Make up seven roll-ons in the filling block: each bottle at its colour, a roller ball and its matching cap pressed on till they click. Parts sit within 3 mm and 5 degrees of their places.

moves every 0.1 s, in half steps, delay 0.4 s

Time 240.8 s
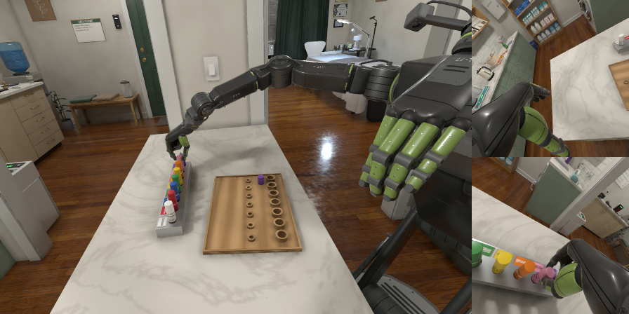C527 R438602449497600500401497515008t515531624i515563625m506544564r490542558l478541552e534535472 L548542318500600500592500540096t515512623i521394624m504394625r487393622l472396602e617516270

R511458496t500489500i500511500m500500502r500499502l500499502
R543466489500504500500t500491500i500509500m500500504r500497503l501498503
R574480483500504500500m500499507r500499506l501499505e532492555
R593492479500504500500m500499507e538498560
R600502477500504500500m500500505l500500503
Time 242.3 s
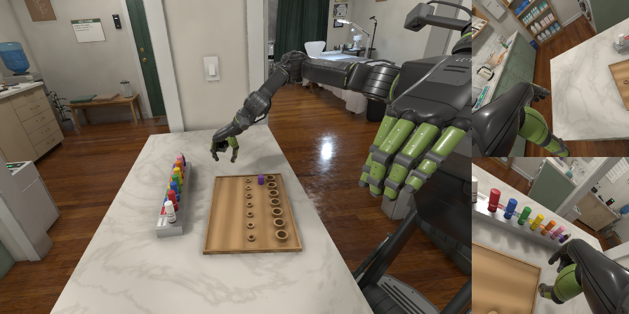C527 R486601437495600501403495523025t515519624i515575625m506543574r490541566l479539560e552535496 L548542318500600500592500540096t515512623i521394624m504394625r487393622l472396602e617516270

R554524485
R533520491
R517512496
hold
hold
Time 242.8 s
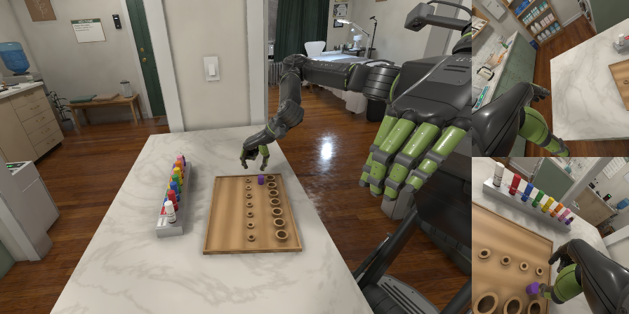C527 R509608431496600501404496526025t515519624i515575625m506543574r490541566l479539560e551538496 L548542318500600500592500540096t515512623i521394624m504394625r487393622l472396602e617516271

hold
R502512501t500512500i500489500
R502526501
R501528498t500511500i500488500
R503520497t500502499i500497499
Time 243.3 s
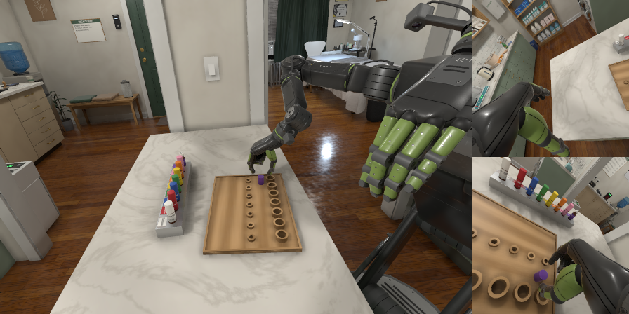C527 R512610431497600501404497526025t515519624i515575625m506543574r490541566l479539560e551538495 L548542318500600500592500540096t515512623i521394624m504394625r487393622l472396602e617516271

R503510500t501505498i501493498m500500498r500500498l500500498
Rt501509497i502490497m500500497r500500497
R503500500t501510498m500500497l501500497
R503496500i501492498m500500497r500500497
R495480503i500491498m500500497r500500497l501501498
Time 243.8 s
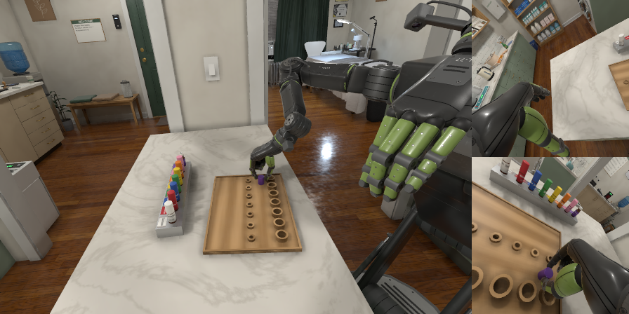C527 R512616431497600501404497526009t515530624i515564625m506543574r490541566l479539560e549540494 L548542318500600500592500540096t515512623i521394624m504394625r487393622l472396602e617516271

R480464509m500500497l500500498
R455458517t500510497i501490497m500500497r500500497l500500498
R433458527
R418458533m500500497r500501497l500501498
R411462535
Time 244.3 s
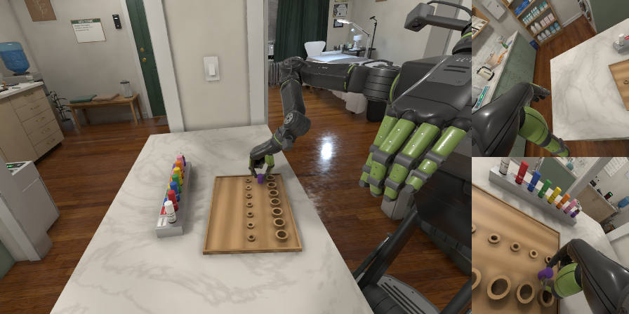C527 R511614431497600501404497526007t515531624i515563625m507544569r490541561l479540556e550540495 L548542318500600500592500540096t515512623i521394624m504394625r487393622l472396602e617516271

R408466535m500500497l500501498
R408466535t502510497m500501498r499501498l500501498
R411466535
R411468535e478480476
R408468535e473480470
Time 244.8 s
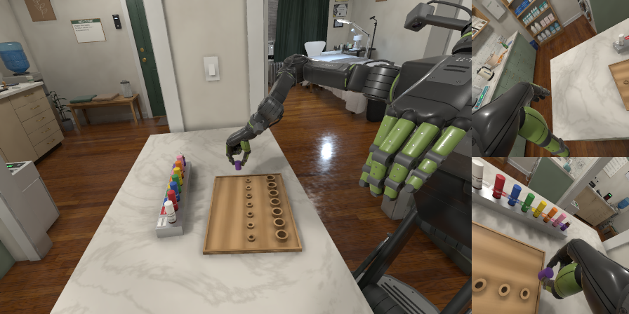C527 R490604440497600501404497526007t515531624i515563625m507544565r490541558l479541553e553538497 L548542318500600500592500540096t515512623i521394624m504394625r487393622l472396602e617516270

R407468537
R410472537
R411474535
R416480532
R427486528
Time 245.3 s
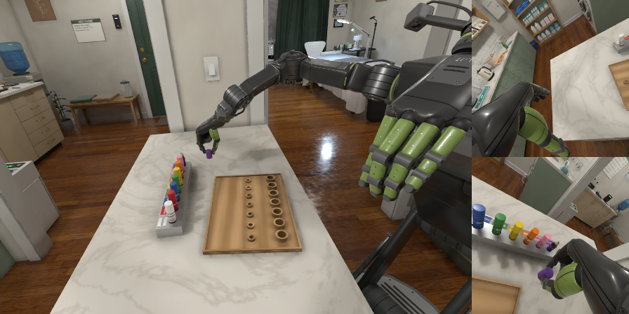C527 R464596450497600501404497526007t516531624i515563625m507545563r490542556l478541551e548534492 L548542318500600500592500540096t515512623i521394624m504394625r487393622l472396602e617516270

R446496520
R468504513
R488504505
hold
hold
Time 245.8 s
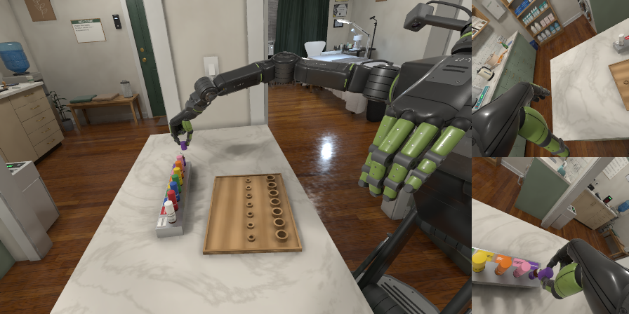C527 R440591459497600501404497526007t516531624i515563625m507545563r490542556l478541551e539533480 L547542318500600500592500540096t515512623i521394624m504394625r487393622l472396602e617516271

Rt500510497r500501500
R503498497
R504508498
R504518498
R506526499
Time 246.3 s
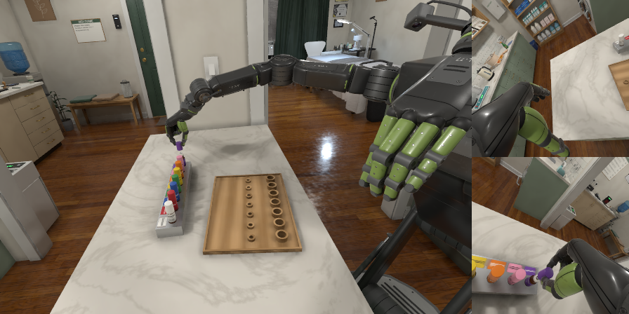C527 R437592460496600501404496526007t516531624i515563625m507545563r490542556l478541551e536534476 L548542318500600500592500540096t515512623i521394624m504394625r487393622l472396602e617516271

R504528498
R503526500
R503520497
R504512498
hold
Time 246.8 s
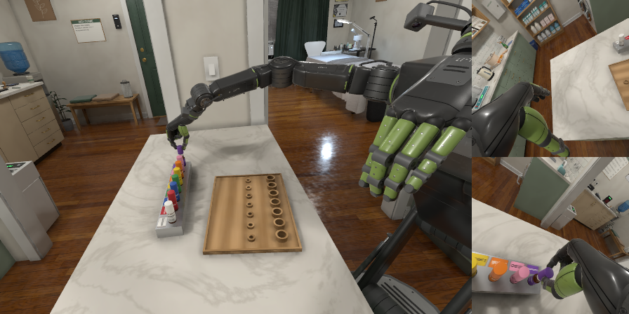C527 R438597460497600501404496526007t515531624i515563625m507545563r490543556l478541551e536536475 L548542318500600500592500540096t515512623i521394624m504394625r487393622l472396602e617516270

hold
hold
R503498500498500499500t501507498i501492498
Rt500502499i500497499
Rt500499500i500501500
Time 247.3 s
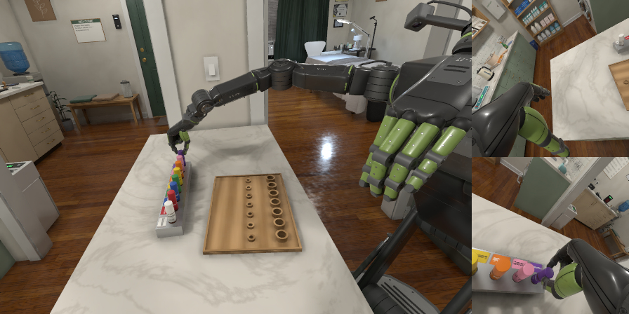C527 R438601460496600501404496526007t515531624i515563625m507545563r490543556l478541551e535538475 L548542318500600500592500540096t515512623i521394624m504394625r487393622l472396602e617516271

Rt500497500i500504500
Rt500496500i500505500
hold
Rt500497500i500503500m500499504r500498502l500499502
Rm500499507r500498506l501498505
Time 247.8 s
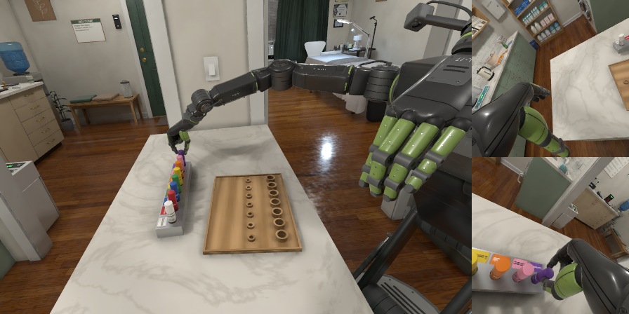C527 R438602460497600501404497526009t515530624i515564625m507545563r490543556l478541551e535538475 L548542318500600500592500540096t515512623i521394624m504394625r487393622l472396602e617516271

R503494500m500499507r500500505l500499504
R503482500t501499501m500500506r500500503
R501470498m500500502r500500502l500500502
R494470501499500492500i500501500m499500502r500500502
R485478503496500483500t500499500m499500502r500500502
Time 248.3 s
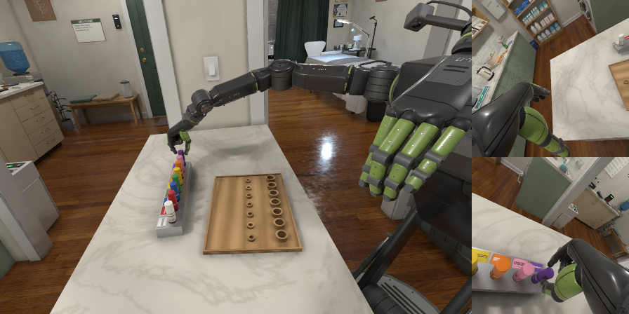C527 R438602460497600501404497526016t514525624i515569625m507543569r490541561l478540555e535538475 L548542318500600500592500540096t515512623i521394624m504394625r487393622l472396602e617516270

R473490504496500486500r500500502l500500502
R472498505r500500502
R485506503
R499510502r500499501l501500501
R506508502500500503500r500499501
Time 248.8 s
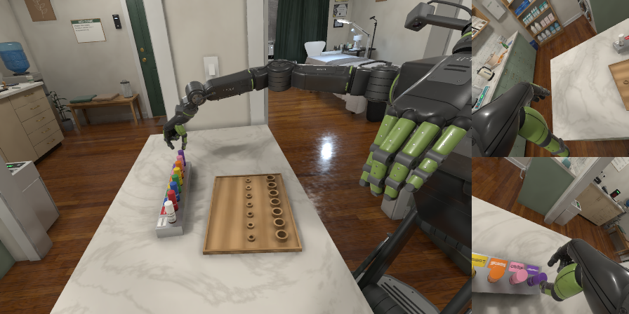C527 R434596461505600498404506527018t515524624i515570625m506543573r490541564l478540557e531539464 L548542318500600500592500540096t515512623i521394624m504394625r487393622l472396602e617516270

R507512504
R505516504l500499501
R503520503
hold
hold
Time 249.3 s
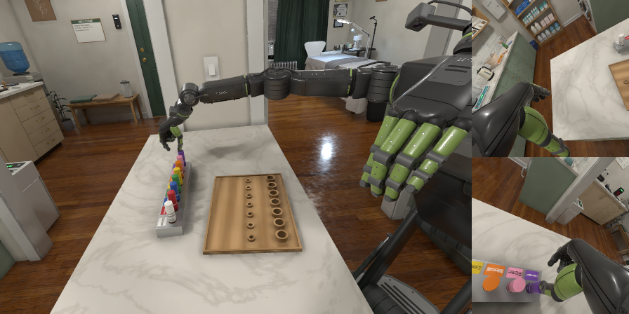C527 R431598461505600498404505526018t516524624i515570625m506543574r490540566l479540559e529542458 L548541318500600500592500540096t515512623i521394624m504394625r487393622l472396602e617516271

Rt498499501
hold
R500516503
R500502503t498498501
R500488503
R507482504505500507500
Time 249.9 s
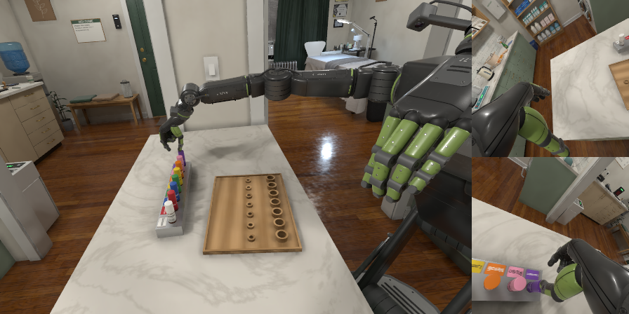C527 R432598461505600497404506526017t516525624i515570625m506543574r490540566l478539560e529542458 L548542317500600500592500540096t515512623i521394624m504394625r487393622l472396602e617516271

R525488498505500512500t501500500
R538494495504500514500e531468578
R535502493501500511500e526476550
R522516490e512496520
R509526492
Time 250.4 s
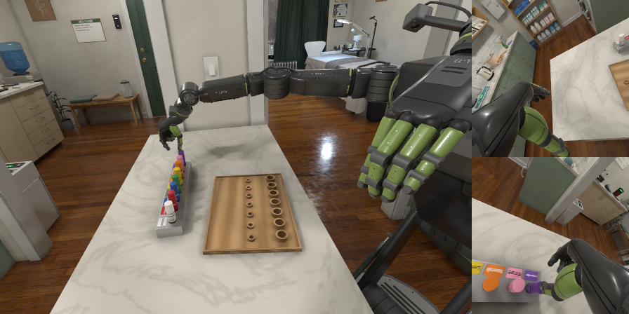C527 R431597461504600499404504526018t514523625i515570625m506543574r490540566l478539560e530540461 L547542318500600500592500540096t515512623i521394624m504394625r487393622l472396602e617516271

R504524495
R504512498
R504504501
hold
R504496498
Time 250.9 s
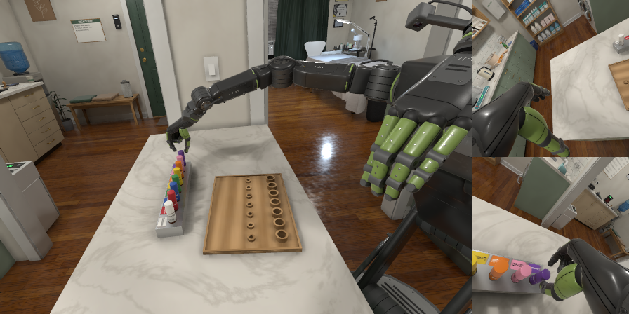C527 R437600460497600501404497526018t515523625i515570625m506543574r490540566l478539560e535536474 L548542318500600500592500540096t515512623i521394624m504394625r487393622l472396602e617516270

hold
R503496497
hold
hold
R504494498
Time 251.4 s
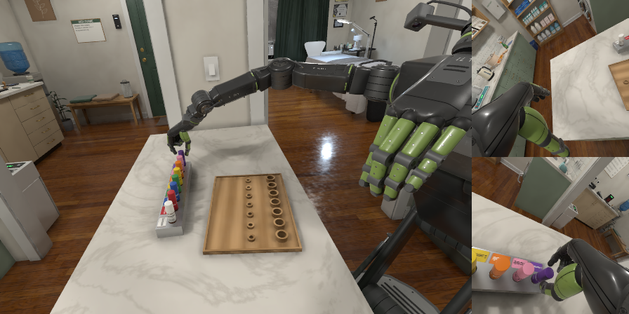C527 R437602460497600501404497526018t515523625i515570625m506543574r490540566l478539560e535537474 L548542318500600500592500540096t515512623i521394624m504394625r487393622l472396602e617516270

hold
hold
hold
Rt500507499i500492500
Ri500491500
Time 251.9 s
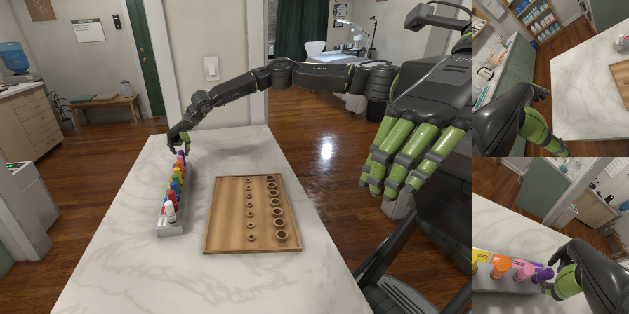C527 R437602460497600501404497526018t515523625i515570625m506543574r490540566l478539560e535537474 L548542318500600500592500540096t515512623i521394624m504394625r487393622l472396602e617516270

Rt500506500i499496500
Rt500504500i500497500
Rt500501499i500497499l501500499
Rt501505498i501493498m500500498r500500498l501501498
R503494500i501493498m500500497r500500497l501500497
R503484500t501506499r500500497l501500497
R504476498m500500497r500500497
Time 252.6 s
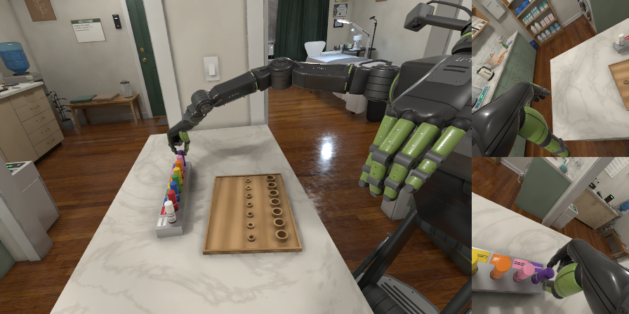C527 R437602460497600501404497526009t515530625i515564625m506543574r490540566l478539560e535537474 L548542318500600500592500540096t515512623i521394624m504394625r487393622l472396602e617516270

Rm500500497r500500497l500500497
Rm500500497r500500497
R503496500m500500497r500500497l500500498
hold
Rm500500497r500501499l500501499
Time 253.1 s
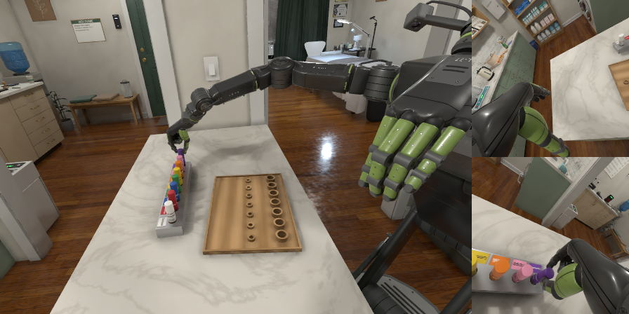C527 R437600460497600501404497526008t515530624i516562625m506543570r490540562l479539556e535536474 L548542318500600500592500540096t515512623i521394624m504394625r487393622l472396602e617516270

hold
R504502498
R504510498m500501499r499501499l500501499
R504512498
R503506500
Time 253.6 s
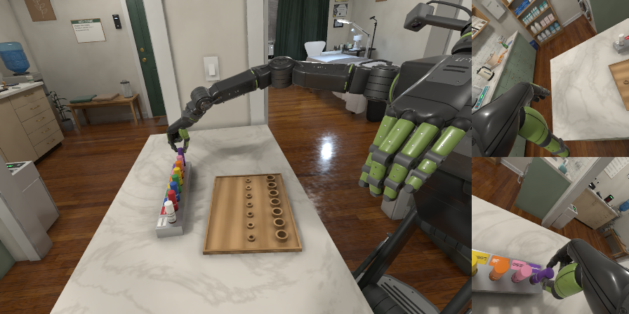C527 R437599460497600501404497526008t515530624i516562625m506544566r490540559l479540553e535536474 L548542318500600500592500540096t515512623i521394624m504394625r487393622l472396602e617516270

hold
hold
hold
Rt500503499i500497499
R504498498t499500500i500499500
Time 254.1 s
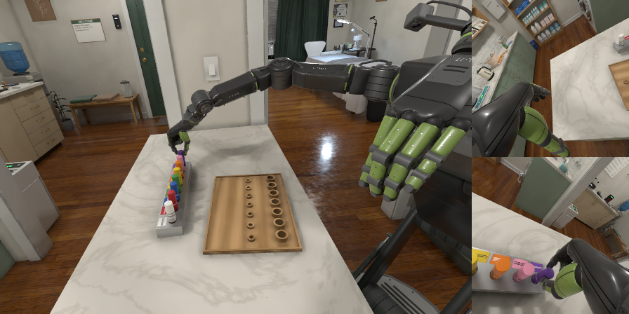C527 R437602460497600501404497526008t515530624i516562625m506544564r490541558l478541552e535537474 L548542318500600500592500540096t515512623i521394624m504394625r487393622l472396602e617516270

Rt500498500i500502500
R503492500t500496500i500504500
R503476500t500489500i500511500m500500502r500500502l500500502
R504456498t500486500i500515500m500498504l500500503
R508434496m500499507r500499506l500499503
R515418497t500495500m500500506l500500503
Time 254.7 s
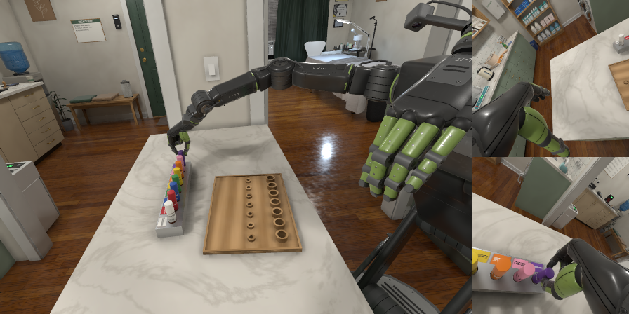C527 R437602460497600501404497526011t515528624i516564625m506544564r490541558l478541552e535537474 L548542318500600500592500540096t515512623i521394624m504394625r487393622l472396602e617516270

R538420492m500501505r500499505
R562434484m500500503r500500502l501500502
R572454482m500500502r500500502
R569470482
R556482486l500499501
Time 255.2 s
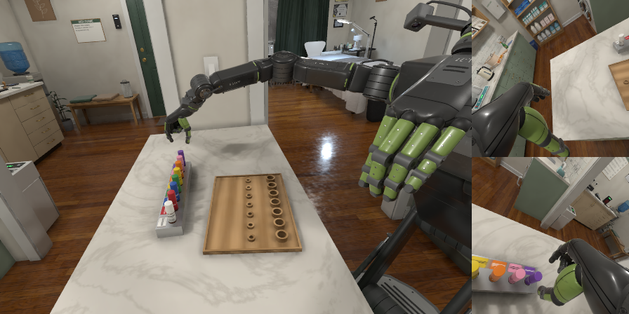C527 R441585459497600501404497526032t515514624i515579625m506544572r490540564l478541557e539530479 L547542318500600500592500540096t515512623i521394624m504394625r487393622l472396602e617516270

R537490490
R519494493
Rl501500501
R504498498500500500500
hold
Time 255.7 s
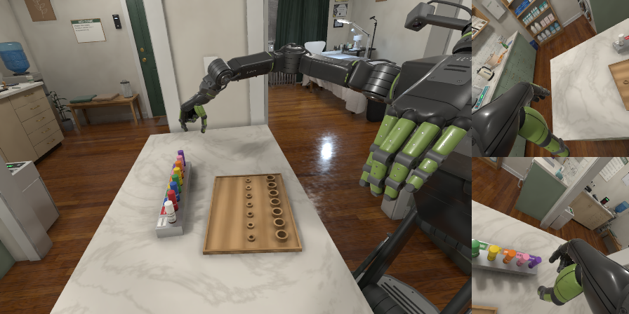C527 R455578455496600501404496526032t515514624i515579625m506544574r490540566l478540558e546528489 L548542318500600500592500540096t515512623i521394624m504394625r487393622l472396602e617516270

hold
R503496500
hold
hold
hold
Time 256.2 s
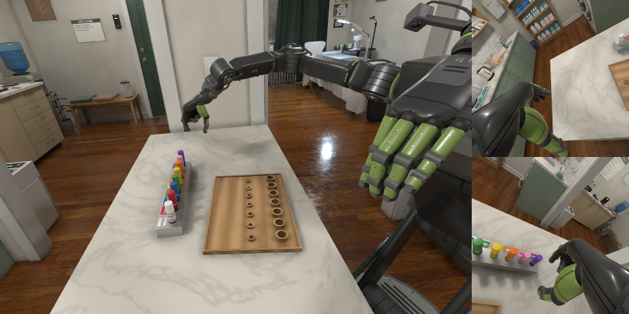C527 R457578455497600501404497526032t515514624i515579625m506544574r490540566l479539559e547528490 L548542318500600500592500540096t515512623i521394624m504394625r487393622l472396602e617516270

hold
hold
hold
hold
hold
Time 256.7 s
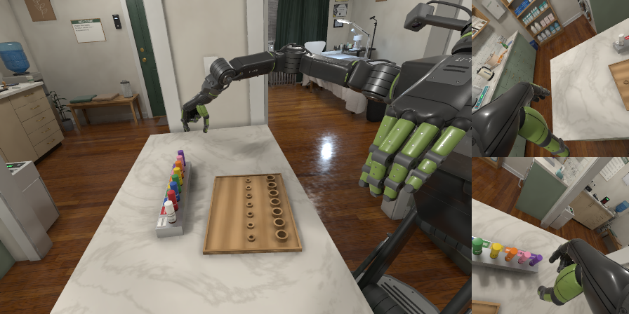C527 R457578455497600501404497526032t515514624i515579625m506544574r490540566l479539559e547528490 L548542318500600500592500540096t515512623i521394624m504394625r487393622l472396602e617516270

done
